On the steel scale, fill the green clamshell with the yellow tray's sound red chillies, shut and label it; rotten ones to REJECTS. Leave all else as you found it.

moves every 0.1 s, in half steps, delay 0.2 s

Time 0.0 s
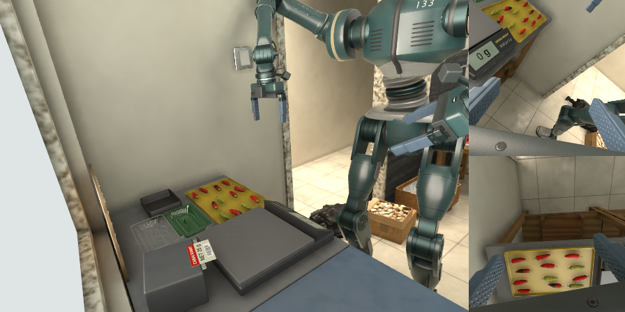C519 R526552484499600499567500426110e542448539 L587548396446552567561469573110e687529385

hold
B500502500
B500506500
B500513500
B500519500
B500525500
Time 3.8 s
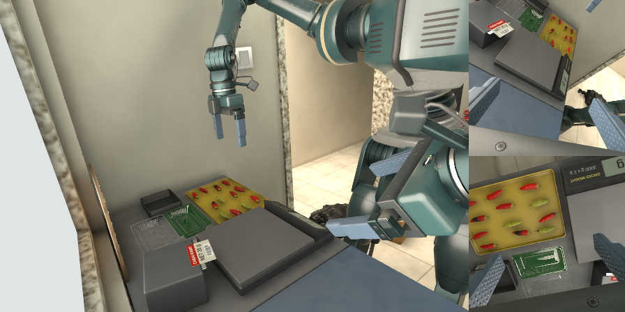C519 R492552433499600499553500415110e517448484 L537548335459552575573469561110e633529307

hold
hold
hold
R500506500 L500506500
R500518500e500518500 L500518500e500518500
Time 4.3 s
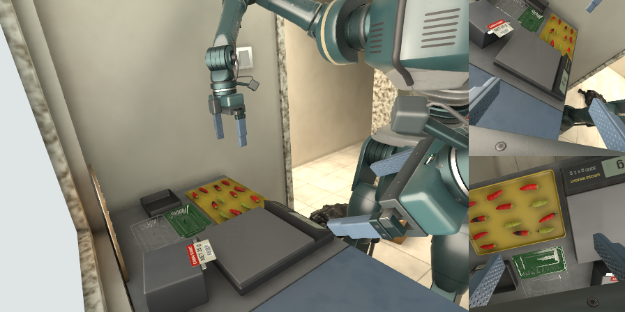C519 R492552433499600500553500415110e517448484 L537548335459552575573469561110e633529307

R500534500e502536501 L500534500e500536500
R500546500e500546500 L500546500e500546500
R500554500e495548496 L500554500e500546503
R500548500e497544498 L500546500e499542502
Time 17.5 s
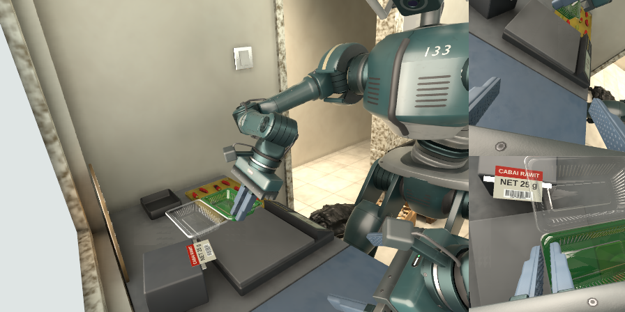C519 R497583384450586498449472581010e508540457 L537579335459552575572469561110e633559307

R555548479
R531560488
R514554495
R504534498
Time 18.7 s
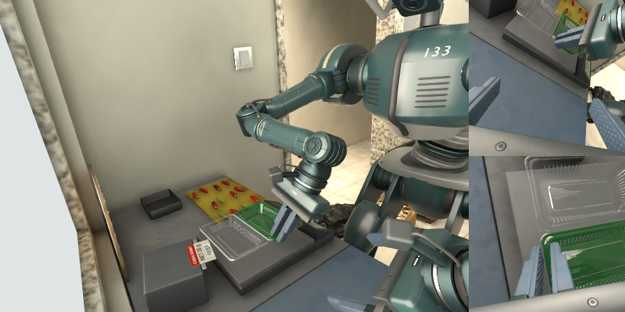C519 R514590374450587500452472583010e511538443 L537579335459552575572469561110e633560307

R517514443500504500500e530506445
R513526462
R506534485
R500526497
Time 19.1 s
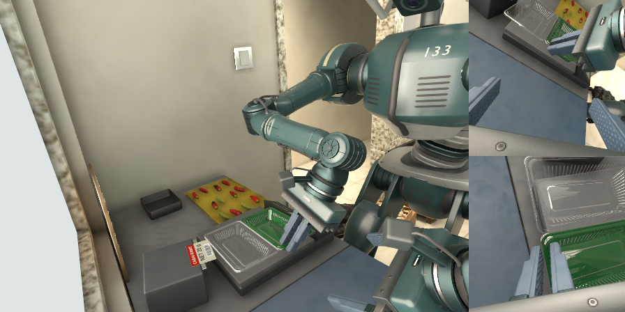C519 R517592363451587502454472584010e517539431 L537579335459552575573469561110e633559307

R500510500
hold
hold
R505486514
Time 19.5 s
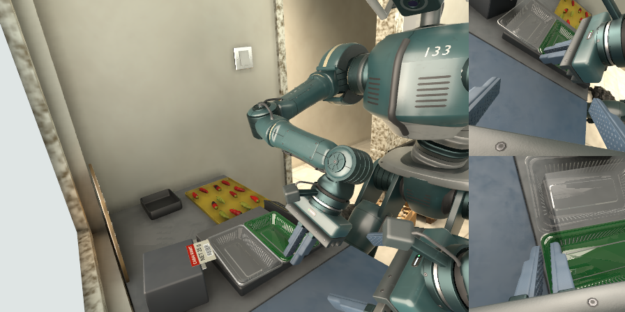C519 R518596362450587502454472584011e517540431 L537579335459552575573469561110e633559307

R507472530
R494474545498498499500
R481486553500494500500
R472500554500492500500
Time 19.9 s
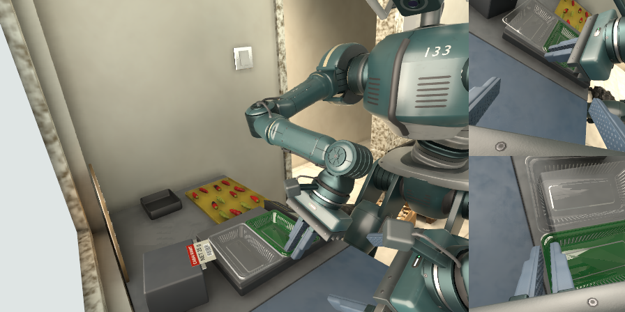C519 R519592366450587501453472584010e514538436 L537579335459552575573469561110e633559307

R473508550500494500500
R482520534
R492528514
R498522503
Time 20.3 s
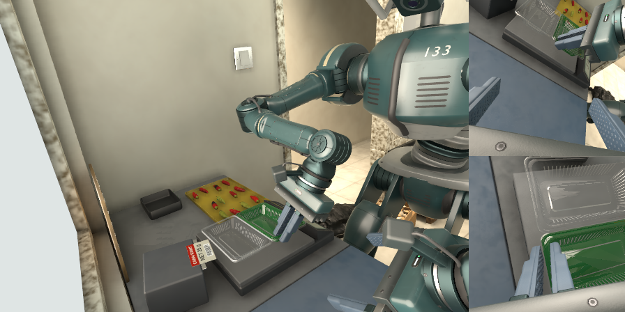C519 R513593378450587498450473582010e510538447 L537579335459552575573469561110e633559307

R500510500
hold
hold
R500504500500500500515
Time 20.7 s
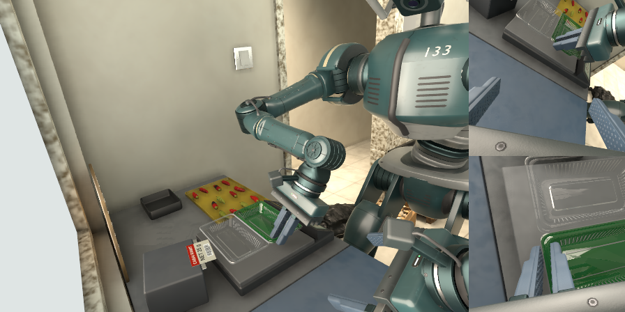C519 R513596378450587499450472582011e510539447 L537579335459552575573469561110e633559307

hold
hold
hold
R499480504498504499500
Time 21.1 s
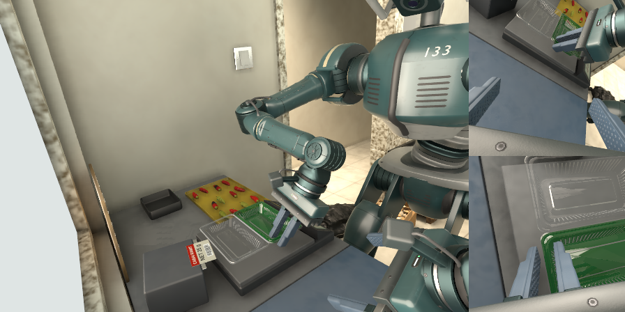C519 R513596378450587499450472582026e510540447 L537579335459552575572469561110e633559307

R497444510497512500500
R491436538494526501500e483452520
R484464585492540501500e476450552
R477494619490550503500e475464584
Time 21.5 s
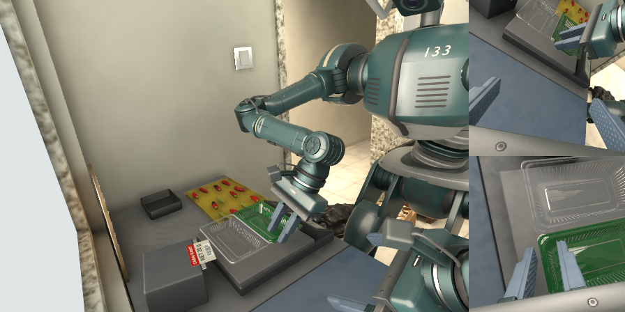C519 R513589380450587500455474585026e508535449 L537579335459552575573469561110e633559307

R474508630489554504500e482478596
R475514631488556503500e490484602
R477516629489554502500e498492608
R477514629489554502500
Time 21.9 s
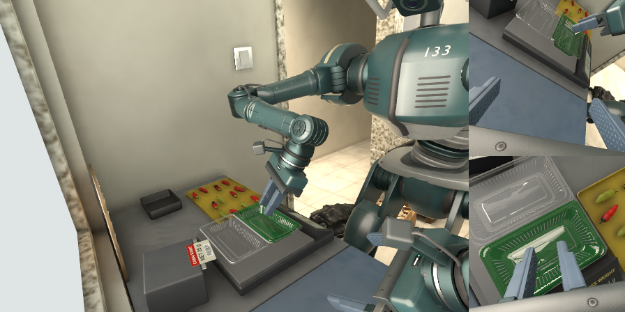C519 R508587404450586511489481597026e504529468 L537579335459552575573469561110e633559307

R478514631490554503500
R478514628490554503500
R478516628490554503500
R479516623489552504500
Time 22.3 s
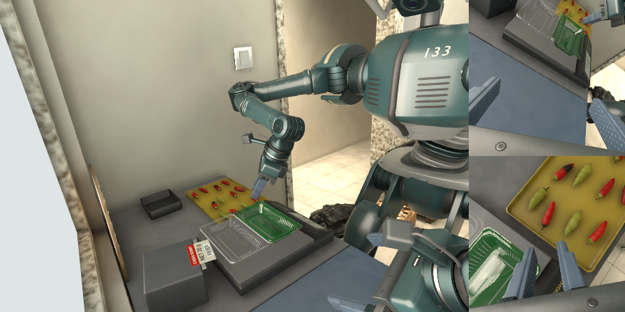C519 R503591434456587523532491594026e508529493 L537579335459552575573469561110e633560307

R480516615490548503500
R484518595492542501500e546486579
R488524573493534502500e536486556
R493522547496524502500
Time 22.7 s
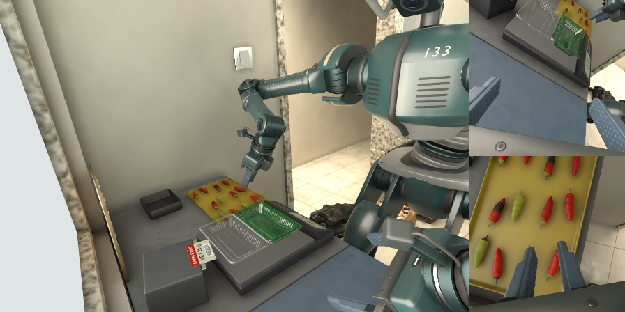C519 R499594456463588530560497580026e518528515 L537579335459552575573469561110e633559307

hold
R499502504
hold
hold
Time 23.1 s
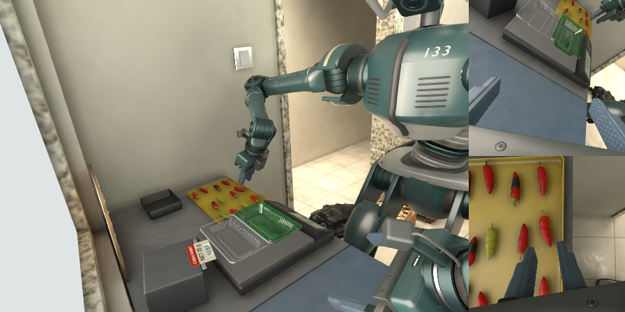C519 R498597465467589533571500571026e521527518 L537579335459552575572469561110e633559307

R487512510500500500496
R475526524
R473534530
R475536527
R480534520
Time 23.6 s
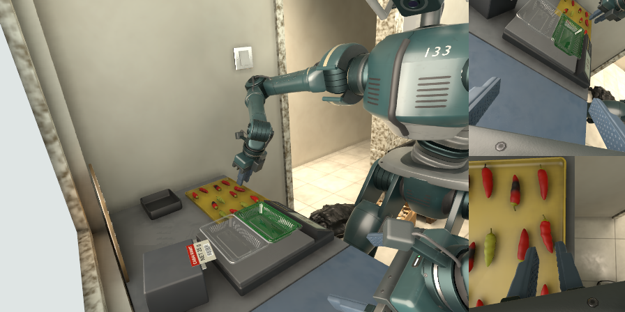C519 R494601468467589533571500571022e522527520 L537579335459552575573469561110e633559307

R486530512
R494518505
R499506502
hold
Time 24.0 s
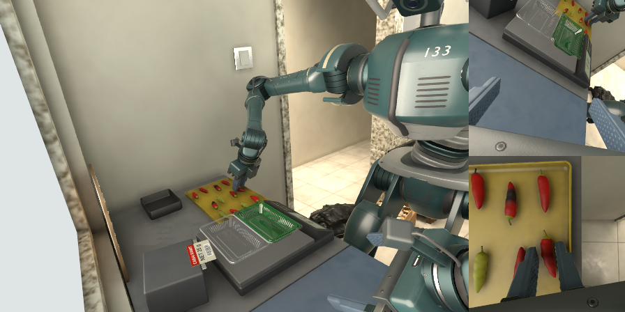C519 R490608472467588533571500571022e523528521 L537579335459552575572469561110e633559307

hold
R500500500500500500489
hold
hold
hold
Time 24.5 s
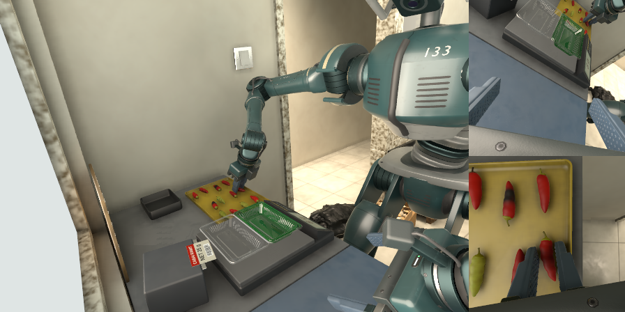C519 R490608472467588533571500571014e523528521 L537579335459552575572469561110e633559307

R500492500499498502500
R500460497499490502497
R502430487500482500500
R512430450500466500500
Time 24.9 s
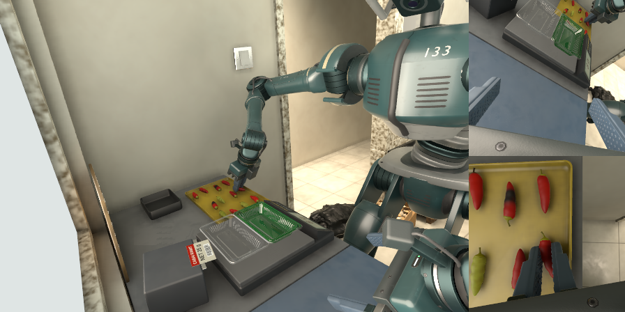C519 R490605472466588532569501573013e524527522 L537579335459552575572469561110e633559307

R524450406500454500500
R532470382500448500500e451502439
R533480378501446498500e447508426
R535484379500446500500e451508422
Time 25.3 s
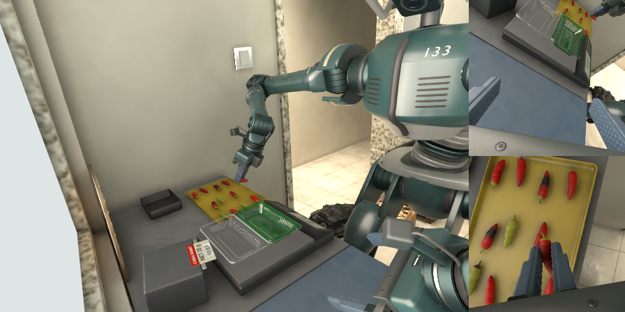C519 R495593455458588520544501590013e520526517 L537579335459552575572469561110e633559307

R537486376500446500500e453508416
R537486376500446500500e458506412
R537486376498446499500e467506411
R539486377498446499500e473500405
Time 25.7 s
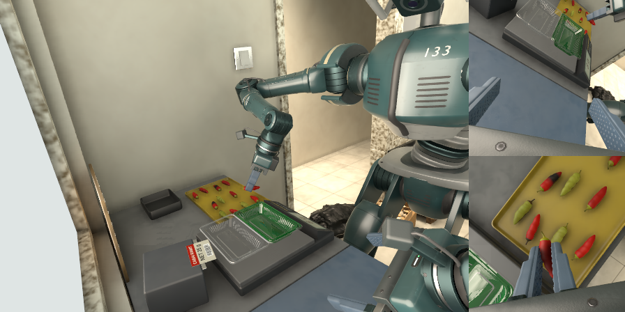C519 R503590426453588501501500600013e510528499 L537579335459552575572469561110e633559307

R539486377500446500500e476496408
R536488385500450500500e484498414
R533490395498454499500e491496424
R527496416498462499500
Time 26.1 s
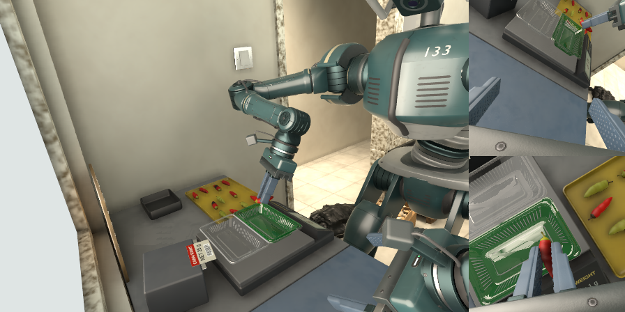C519 R510587403456588486468499595013e505528479 L537579335459552575572469561110e633559307

R522504437500470500500
R512506467500484500500
R504502488
R500500500497500500500
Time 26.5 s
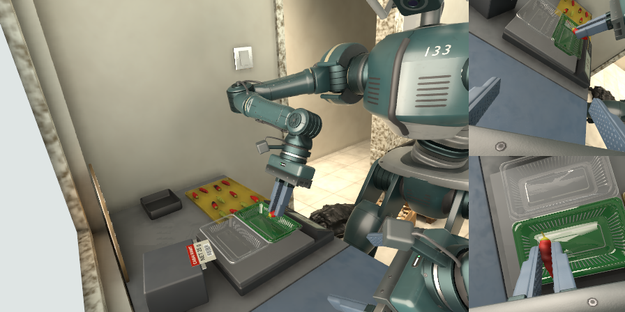C519 R515587389460589477448499586013e504528469 L537579335459552575572469561110e633559307

hold
hold
R498514496
R496530492500498500500
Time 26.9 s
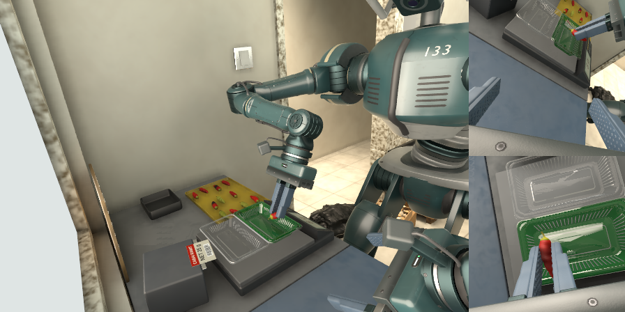C519 R515587389460588476448500586013e504528470 L537579335459552575573469561110e633559307

R498538493
R501536496
R501532498
R500526500
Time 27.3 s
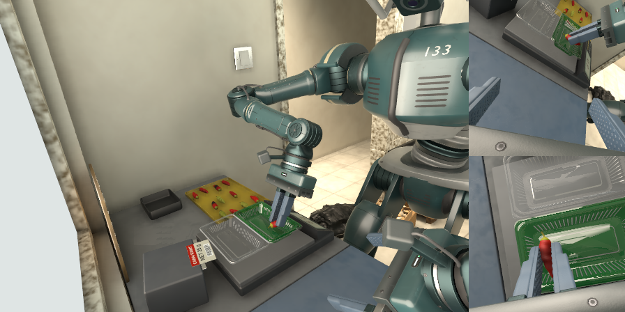C519 R515595388460588475447500585013e505532468 L537579335459552575572469561110e633559307

R500516500
hold
hold
hold
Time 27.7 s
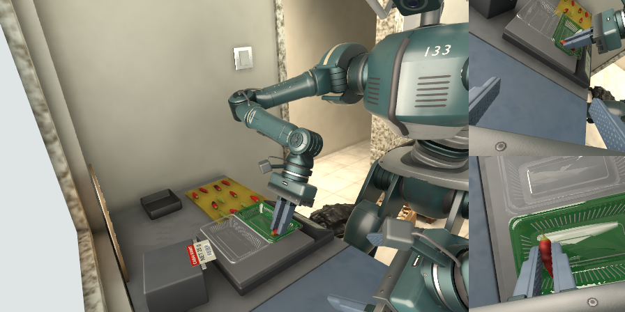C519 R515598388460588475447500585013e505534468 L537579335459552575573469561110e633559307

R499498502500500500507
hold
R500500500
hold
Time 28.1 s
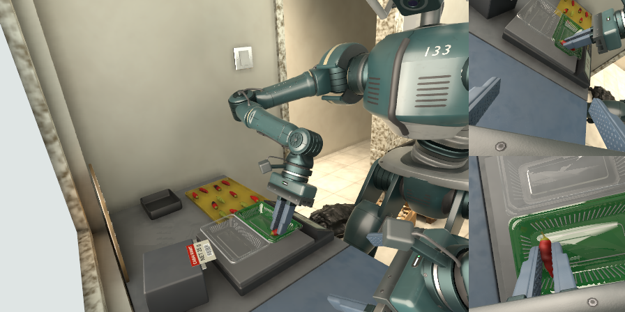C519 R515597388460588475447500585020e505534468 L537579335459552575572469561110e633559307

R500480500500504500500
R498444503500512500500e495466494
R489434529500524500500
R474456573502538501500
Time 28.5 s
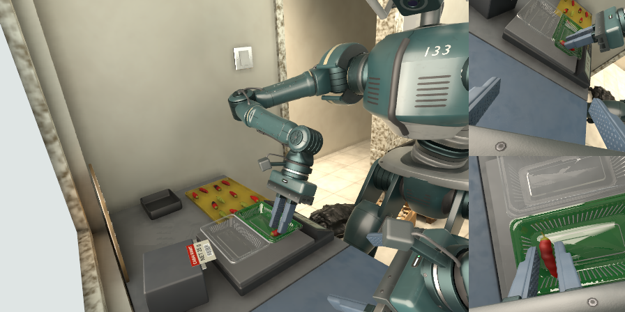C519 R514590389459588477452500588020e505531468 L537579335459552575573469561110e633559307

R462486609502548501500
R459502619502550501500
R461510620500550500500
R460514622500550503500e520498597
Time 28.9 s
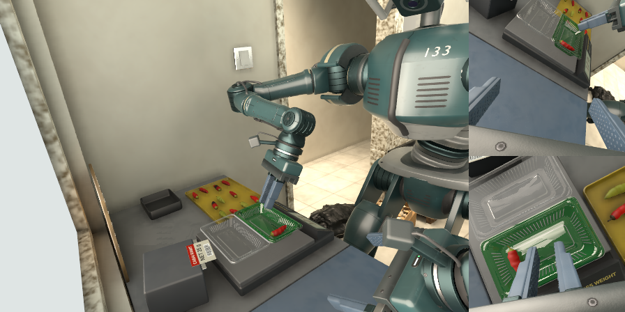C519 R507587411453588493484500599020e505529482 L537579335459552575573469561110e633559307

R461514620500550503500e526492586
R461512623502550501500
R463512621502550501500
R463514621502550501500
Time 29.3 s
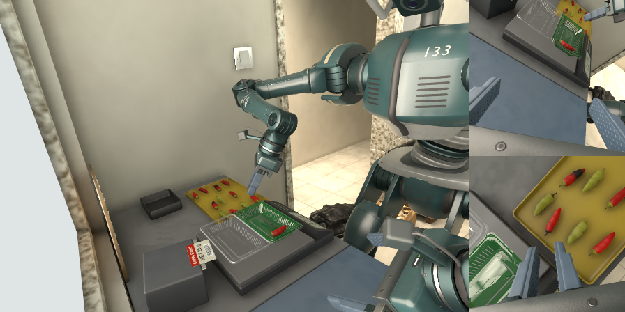C519 R499590433452588508516500599020e511528502 L537579335459552575572469561110e633560307

R461514620502550501500
R463512617502550501500
R466512614500548503500
R469514606500544503500
